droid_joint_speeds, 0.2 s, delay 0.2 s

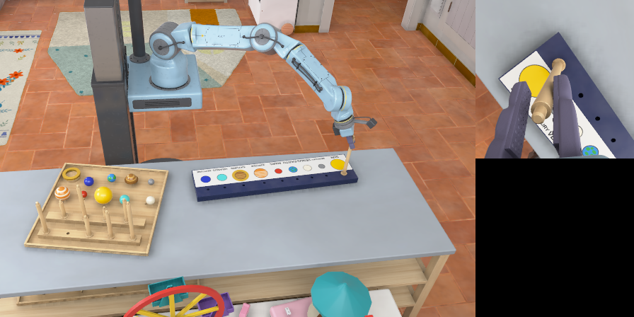R joints 28 72 -34 49 39 55 121, 672 -479 169, 40 -17 -90, -36 -93 1, 22. Torso joints 511. Camera 27 -1695 1199, 15 75 -65, 99 -15 5

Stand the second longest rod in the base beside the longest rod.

[0.00, -0.21, -0.09, -0.02, -0.17, 0.27, 0.00, 0.70, 0.000]
